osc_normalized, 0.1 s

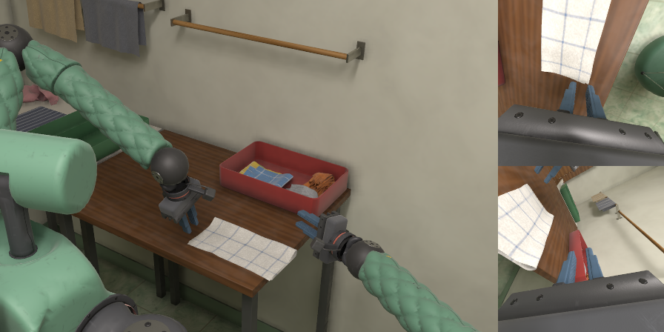R 692 -178 112, 32 95 -3, 17 -2 99, 20. L 567 77 66, 31 0 -95, -95 0 -31, 20. Camera -357 -710 903, 73 48 -48, 56 -83 2

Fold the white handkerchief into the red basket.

[-0.055, -0.040, -0.040, -0.019, -0.048, 0.073, 0.64, 0.000, 0.000, 0.000, 0.000, 0.000, 0.000, 0.64]
